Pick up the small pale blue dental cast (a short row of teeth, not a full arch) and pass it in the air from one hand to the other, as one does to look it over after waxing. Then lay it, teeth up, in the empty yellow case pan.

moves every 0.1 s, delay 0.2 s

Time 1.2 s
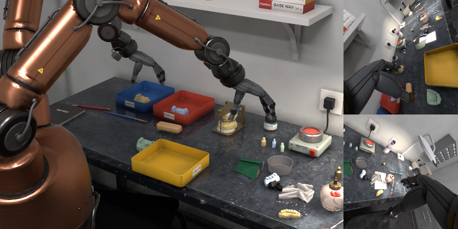C525 R552638555501600500599499515081t513490603i518589604m503590605r489590602e462558529 L481651644500600500401500485081t513510603i518411604m503411605r489410602e406549630

hold
L500499500
R500502500 Le496503501
R500505500 Le493506501
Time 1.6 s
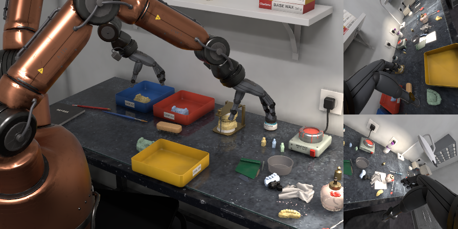C525 R552638555501600500599499515081t513490603i518589604m503590605r489590602e462558529 L481651644500600500401500485081t513510603i518411604m503411605r489410602e406549630

R499508499e500508500 Le491508501
R499510499e500510500 Le489510501
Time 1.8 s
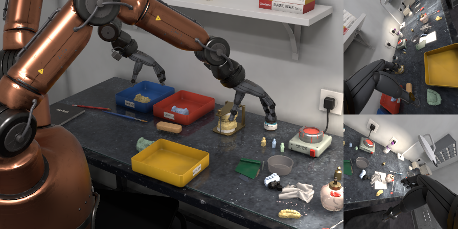C525 R552639555501600500599499515081t513490603i518589604m503590605r489590602e462559529 L481651644500600500401500485081t513510603i518411604m503411605r489410602e405549631

R500511500e500512500 Le488512500
R500513500e500515500 Le487514499
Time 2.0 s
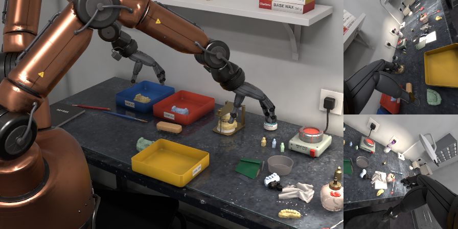C525 R552641555501600500599499515081t513490603i518589604m503590605r489590602e462561529 L481651644500600500401500485081t513510603i518411604m503411605r489410602e403551631

R500516500e500516500 Le487516498
R500517500e500518500 Le487517497
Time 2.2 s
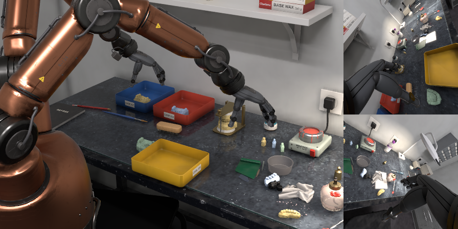C525 R552644555501600500599499515081t513490603i518589604m503590605r489590602e462563529 L481651644500600500401500485081t513510603i518411604m503411605r489410602e401553631

R500518500e500519500 Le487518497
R500520500e500520500 L500500499e488519497
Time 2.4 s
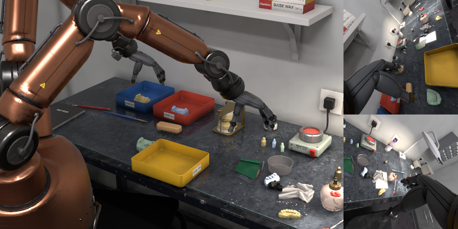C525 R552648555501600500599499515081t513490603i518589604m503590605r489590602e462567529 L481651645500600500401500485081t513510603i518411604m503411605r489410602e398557630

R499520500e500520500 Le488519497
R499521499e500520500 Le489520497
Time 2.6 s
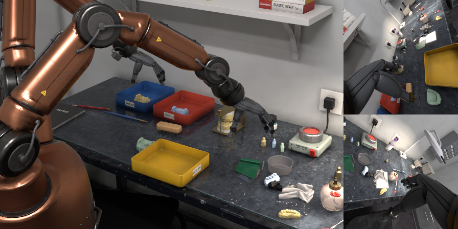C525 R552652555501600500599499515081t513490603i518589604m503590605r489590602e462571529 L481651644500600499401500485081t513510603i518411604m503411605r489410602e395560630

R500520499e500520500 Le489521498
R500521500e500521500 Le489522500
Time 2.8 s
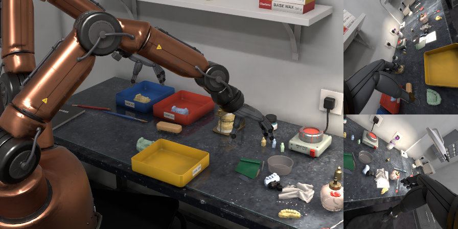C525 R552656555501600500599499515081t513490603i518589604m503590605r489590602e462575529 L481651644500600500401500485081t513510603i518411604m503411605r489410602e392564629

R500520500e500521500 L500500500e489523501
R500519500e500520500 Le490523501
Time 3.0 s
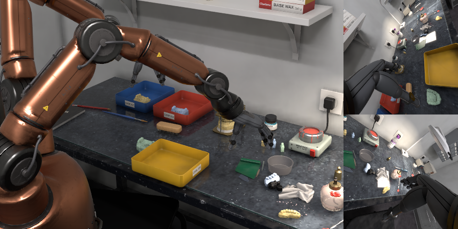C525 R552661555501600500599499515081t513490603i518589604m503590605r489590602e462580529 L481651644501600499401500485081t513510603i518411604m503411605r489410602e390569628

R500517500e499520499 Le491524502
R500516500e499518499 Le492523504
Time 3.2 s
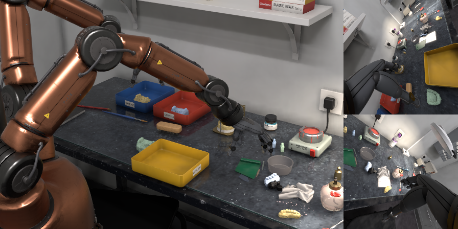C525 R552664555501600500599499515081t513490603i518589604m503590605r489590602e462584529 L481651644500600499401500485081t513510603i518411604m503411605r489410602e387574628

R500514500e500515500 L500500500e493520505
R500512500e500513500 Le496516504
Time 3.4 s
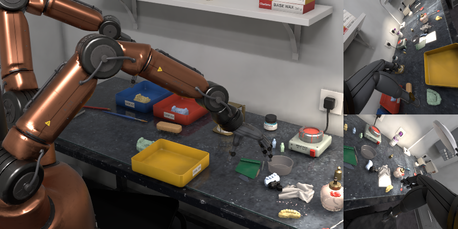C525 R552669555501600500599499515081t513490603i518589604m503590605r489590602e462588529 L481651644500600499401500485081t513510603i518411604m503411605r489410602e385579629

R500511500e500511500 Le497513502
R499509500e500509500 Le498510502
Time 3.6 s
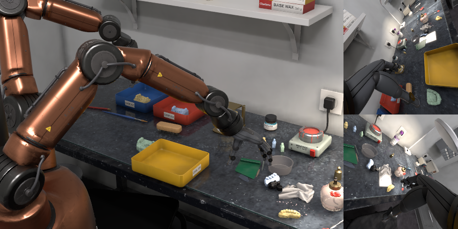C525 R552672555501600500599499515081t513490603i518589604m503590605r489590602e462592529 L481651645501600499401500485081t513510603i518411604m503411605r489410602e383583630

R499506500e500506500
R500503500 L500501499
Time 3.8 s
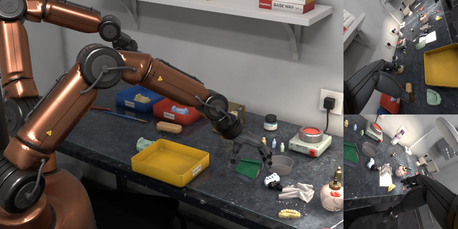C525 R552675555501600500599499515081t513490603i518589604m503590605r489590602e462594529 L481651644501600499401500485081t513510603i518411604m503411605r489410602e383586630

hold
L500500500
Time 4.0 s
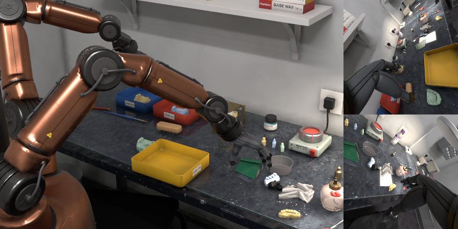C525 R552675555501600500599499515081t513490603i518589604m503590605r489590602e462596529 L481651644501600499401500485081t513510603i518411604m503411605r489410602e382588630

hold
hold
hold
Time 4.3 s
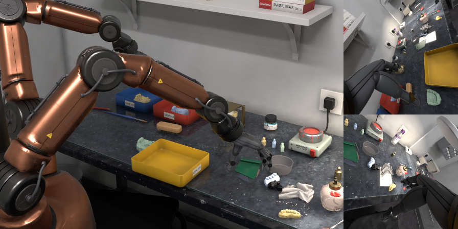C525 R552676555501600500599499515081t513490603i518589604m503590605r489590602e462596529 L481651644501600499401500485081t513510603i518411604m503411605r489410602e382588630

Li499500500m500504500r500501500
Li498500500m500524497r500515501
Li496500500m501545480r500540492
Li496500500m501546466r502554468
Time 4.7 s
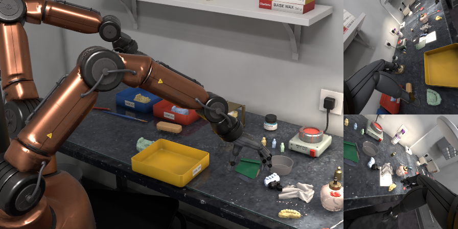C525 R552676555501600500599499515081t513490603i518589604m503590605r489590602e462596529 L481651644501600499401500485081t513510603i518411604m503411605r489410602e382588630

Lm501530461r502541454
Lm501511475
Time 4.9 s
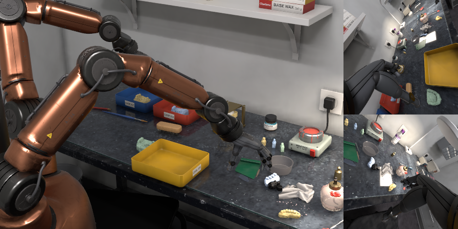C525 R552676555501600500599499515081t513490603i518589604m503590605r489590602e462596529 L481651644501600499401500485075t513510603i516411604m504434602r489426603e382588630

hold
Lm500501496r500500494
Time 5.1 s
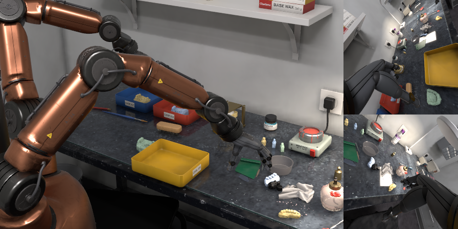C525 R552676555501600500599499515081t513490603i518589604m503590605r489590602e462596529 L481651644501600499401500485061t513510603i513412604m504462570r491466567e382588630

hold
Ri499500500m500496500r500499500
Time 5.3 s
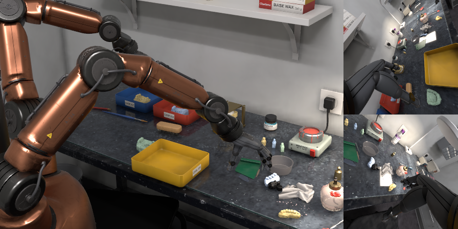C525 R552676555501600500599499515081t513490603i518589604m503590605r489590602e462596529 L481651644501600499401500485060t513511603i513412604m505463564r491467557e382588630

Ri498500500m500476497r500485501
Ri496500500m501455480r501459492
Ri496500500m502454466r502446467
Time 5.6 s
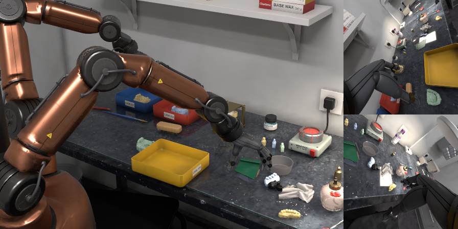C525 R552676555501600500599499515081t513490603i518589604m503589605r489590602e462596529 L481651644501600499401500485060t513511603i513412604m505464563r491467556e382588630

Rm501470461r502460457
Rr502482464
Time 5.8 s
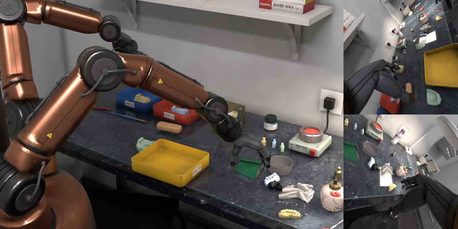C525 R552676555501600500599499515076t513490603i516589604m504566602r490574603e462596529 L481651644501600499401500485060t513511603i513412604m505464562r491467556e382588630

Rr501497483
Rr500499494
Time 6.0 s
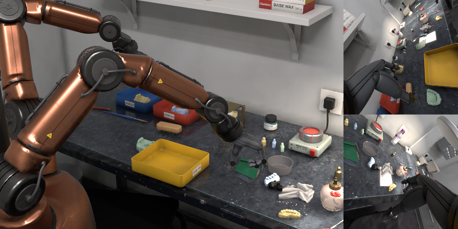C525 R552676555501600500599499515062t513490603i513588604m505539575r491536576e462596529 L481651644501600499401500485060t513511603i513412604m505464562r491467556e382588630

Rt500504501i500496501r500500495 L501500499t500496501i500504501
R499499500500498499500t500511501i500488501 L506501497501501500500t500491499i499511496e505501503
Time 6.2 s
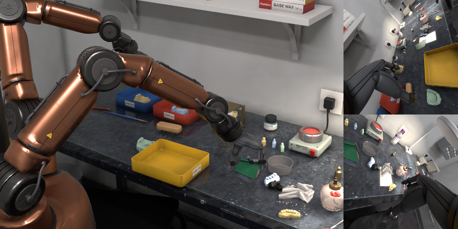C525 R552676555501600500599499515060t513489603i513588604m505537564r492534561e462596529 L481651644501600499401500485060t513511603i513412604m505464562r491467556e382588630

R498499501499495498500t500512501i500488501r500501498 L513503494502503500500t500489496i500512492e511502506
R497498502498491496500t500513500i500491499 L526506488503506500500t500487489i500510489e524501508
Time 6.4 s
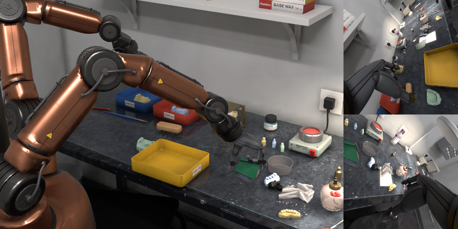C525 R552676555501600500599499515059t513490603i513587605m505537563r492533558e462596529 L481651644501600499401500485059t513510603i513413605m505464562r491467556e382588630

R496497502497487494500t500511500i500492499 L537509483504508499500t500487487i501509488e537497503
R496497502497486493500t500512500i500490500 L540509481504508499500t500488490i500505494e540495499
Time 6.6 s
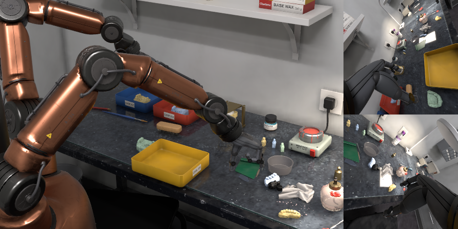C525 R552676555502600500598498519046t513498605i513577606m505537563r492534555e462595528 L484652643500600501401501487046t513502603i512424603m505464562r491467556e385588632

R496497502497486494500t500509500m501500499r500500499 L536508483504508499500t500494499i500505498m501500499r500499499e535502505
R495497503497486494500t500504500r500499500 L536508483504508498500t500498499i500503499m501500500e533512515
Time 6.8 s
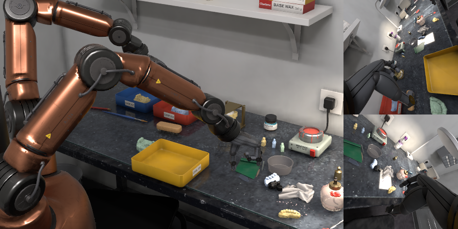C525 R551675556507600498596494528037t513505604i513573605m505537563r492534556e461594526 L492654640501600503400501493035t513494596i513429595m505464562r491467556e392588633

R495497503496485493500t500503500r500499500 L541511481504509498500t500494498
R495497503496484493500t500500499i500497500r500500501 L545513479505510498500t500500498i500500499
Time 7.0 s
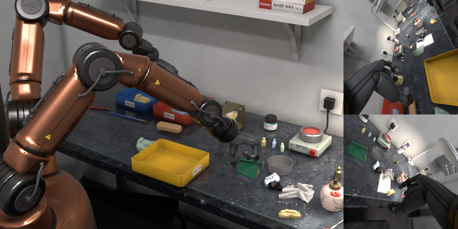C525 R550674556512599496592490538028t513511605i513566606m505537563r492534556e461592523 L499656636501600506400502499028t513488591i513432592m505464562r491467556e400588633

R495496502496484493500t501514498i501484497m500500499r500501498 L546513477505510499500t500499499i500500499r500500501
R495496502497483493500t500501500i499500500m499500500r500501500 L547514477505510499500
